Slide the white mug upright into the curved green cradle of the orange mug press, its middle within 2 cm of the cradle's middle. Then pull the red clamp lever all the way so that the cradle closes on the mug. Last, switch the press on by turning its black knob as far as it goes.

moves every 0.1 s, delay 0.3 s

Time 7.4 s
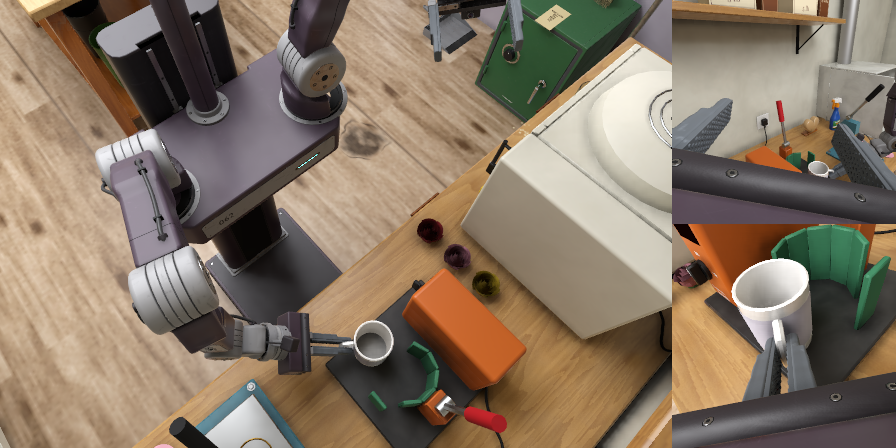C564 R507738293583556504504501400009e449636295 L554628388497507400403523505110e508592428

R517499488500510499500
R516498492500509499500
R515498494500507499500
R514499495500507499500
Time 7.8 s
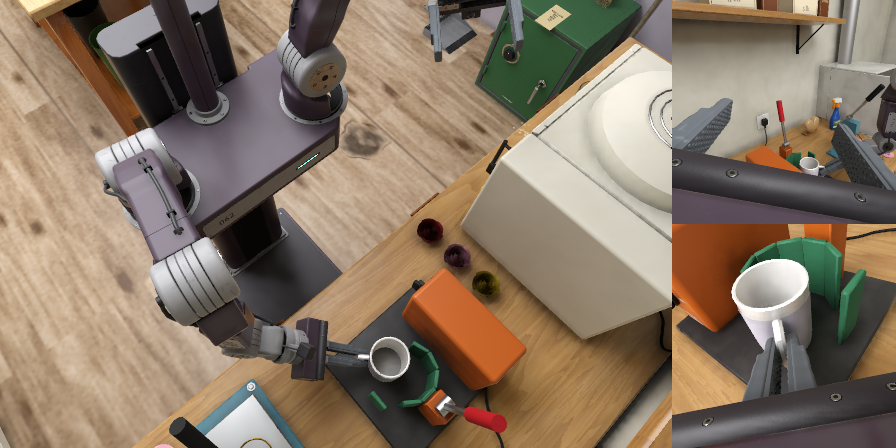C564 R515738286582556491489501401009e455637299 L554628388497507400403523504110e508592428

R511501496500506499500
R507502498499504499500
hold
R500500500
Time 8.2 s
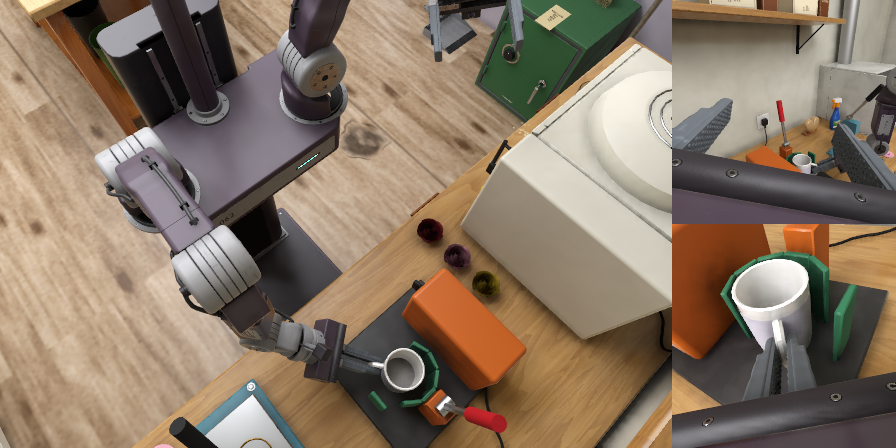C564 R522739283581556482478501403009e461638303 L554628388497507400403523504110e508592428

hold
hold
R499499500
hold
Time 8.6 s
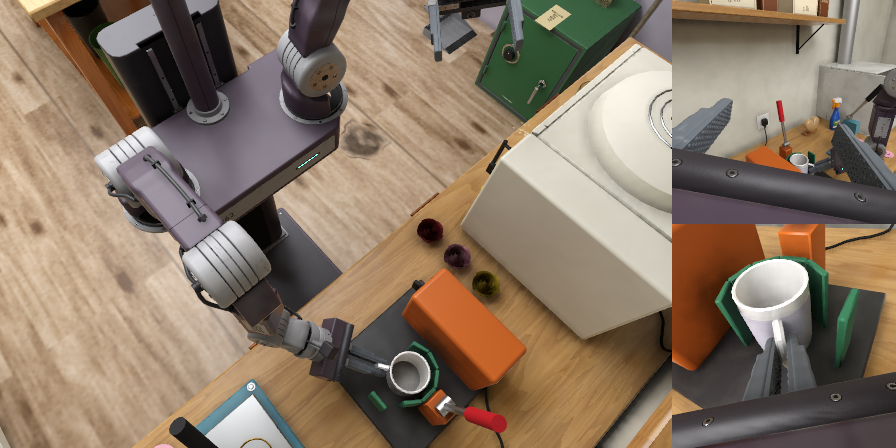C564 R524739283581555480476500403009e462639303 L554628388497507400403523505110e508592428

hold
R499499500500500499500
R499500500500500500534
hold
hold
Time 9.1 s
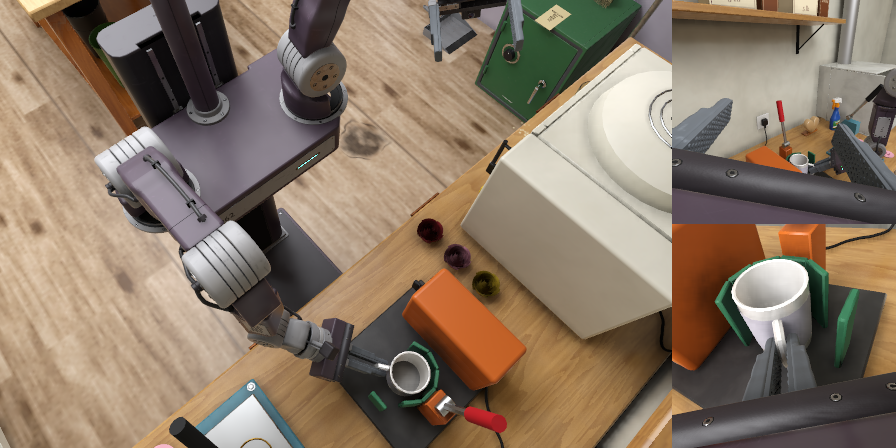C564 R524739283581555480476500403009e462639303 L554628388497507400403523505110e508592428

hold
hold
R494495502
R487491503
R482487505496493502500
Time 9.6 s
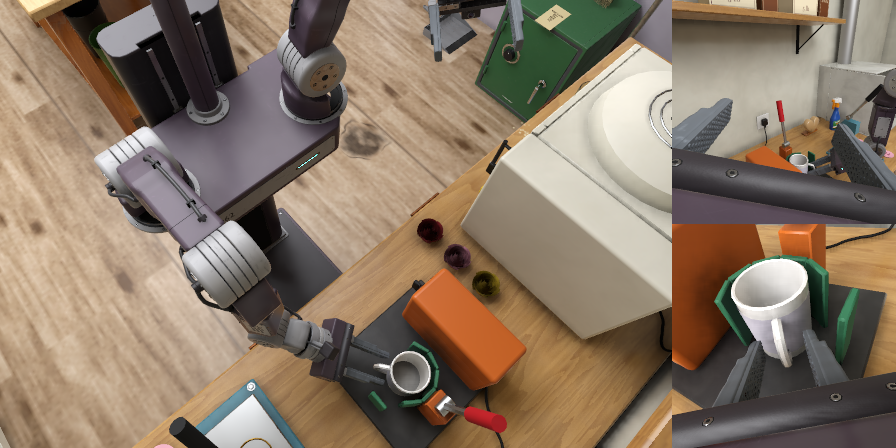C564 R524739283581556480476500403043e462639303 L554628388497507400403523505110e508592428

R481484507491483504500
R485482508483472507500
R491480508476465509500
R496478506472462510500
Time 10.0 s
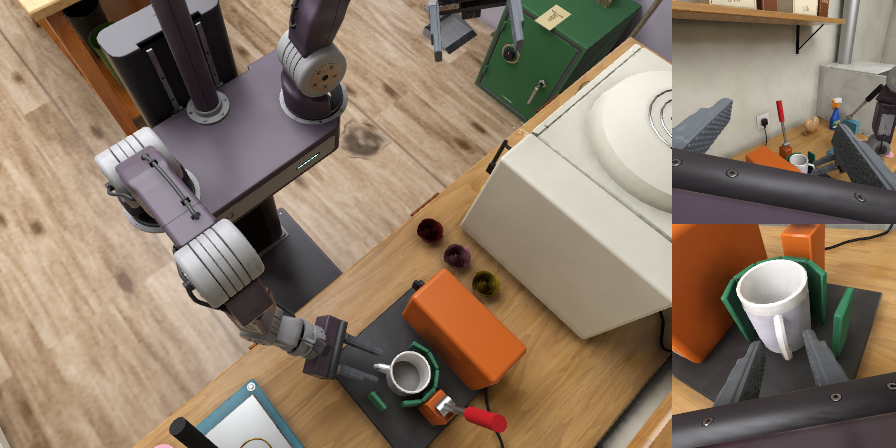C564 R519735284581556483482496402043e457633302 L554628388497507400403523505110e509592428

R500477504469462510500
R502476502467462509500
R504475501467463508500
R506474499467464507500
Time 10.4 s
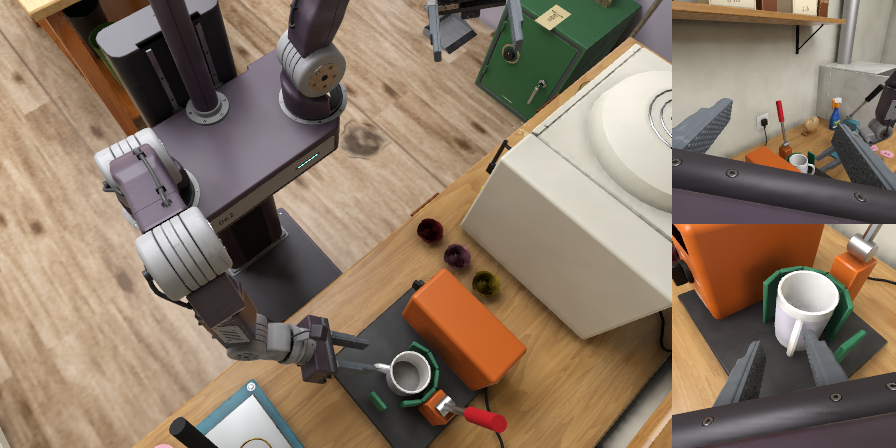C564 R515727287576565501532463413043e451621305 L554628388497507400403523505110e509592428

R508473498466465506500
R510472497466466505500
R512472497466466505500
R513471496466465505500
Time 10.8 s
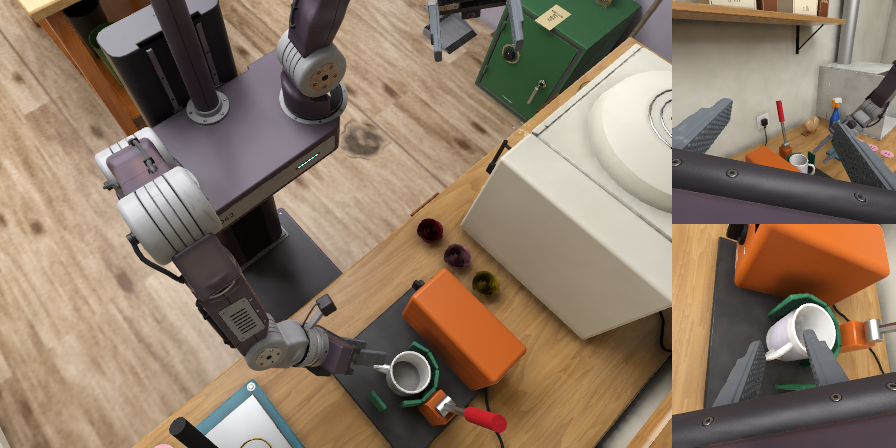C564 R518717287566575505572439468043e450612313 L554628388497507400403523505110e508592428

R514470496466465504500
R516470495467465504500
R517470495467465504500
R517470493466465504500
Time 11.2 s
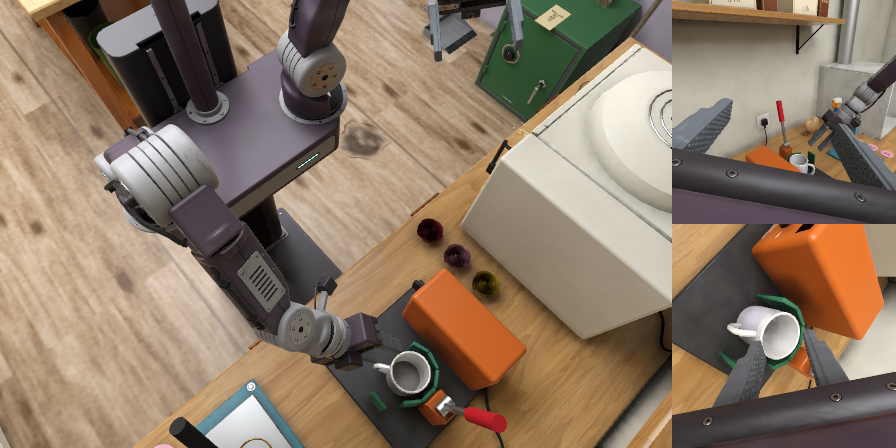C564 R523705286559581497575446538043e450606321 L554628388497507400403523504110e508592428

R518471493466465505500
R518473493467466507500
R518475492467466508500
R517477491467466509500
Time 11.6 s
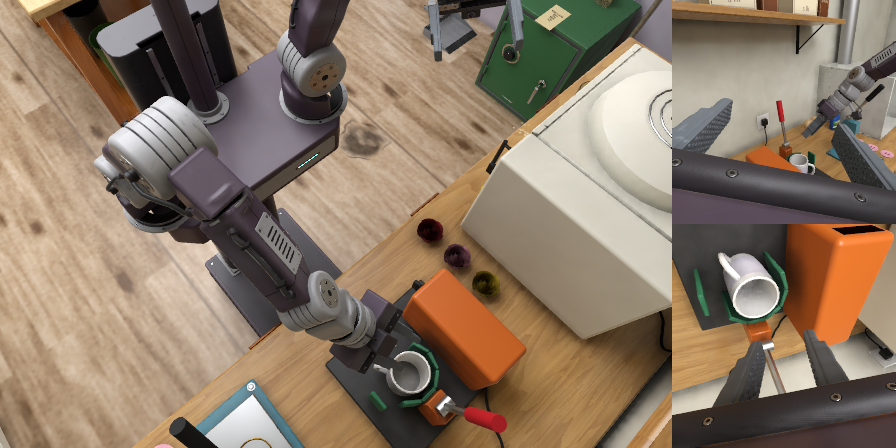C564 R531692283558581487543483589043e450603327 L554628388497507400403523504110e508592428

R517479491467466511500
R516483490467468513500
R514486489466469515500
R513489488466469517500
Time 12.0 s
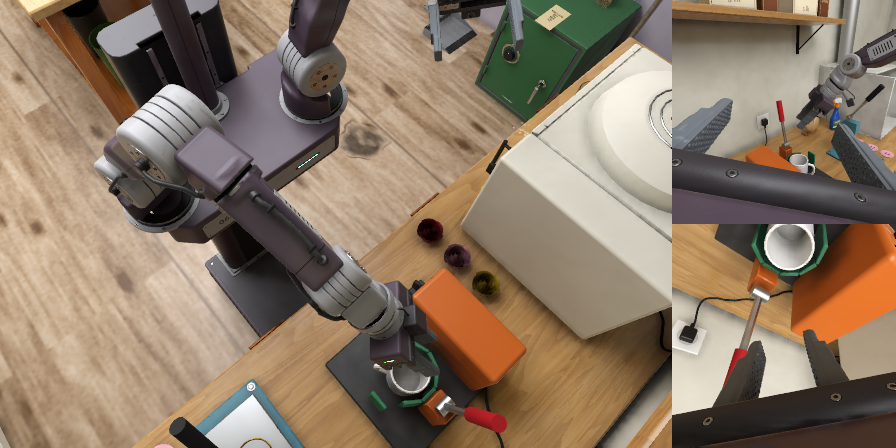C564 R539682280556580477493532594043e453604329 L554628388497507400403523504110e508592428

R512492487466470519500
R510495485467472521500
R509498484467474523500
R508502483467475524500
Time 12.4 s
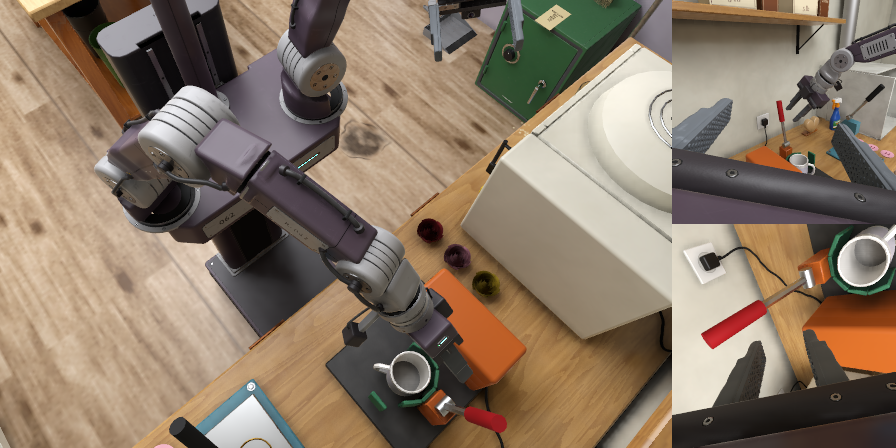C564 R546676275550578463444562555043e459607330 L554628388497507400403523504110e508592428

R507504482467475525500
R506505483469477524500
R505506485473480522500
R504507486476483520500
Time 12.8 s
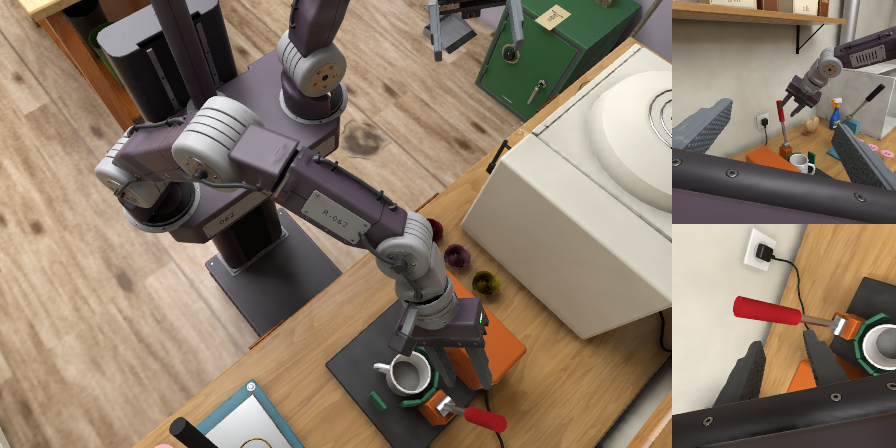C564 R550676268541573445412548497043e466614332 L555628388497507400403523504110e508592428

R504507486478484518500
R506509485484489513500
R507512483492494507500
R507512483497498502500
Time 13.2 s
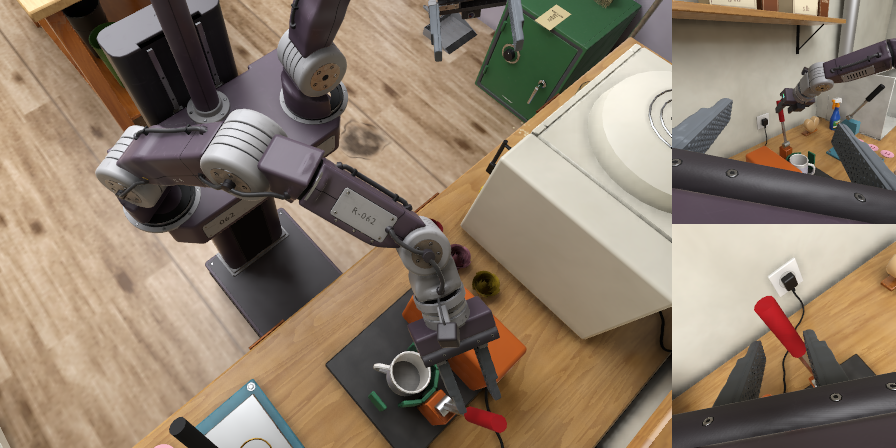C564 R553679262537562431409509459043e471620332 L554628388497507400403523504110e508592428

R506511486
R503506491
hold
hold
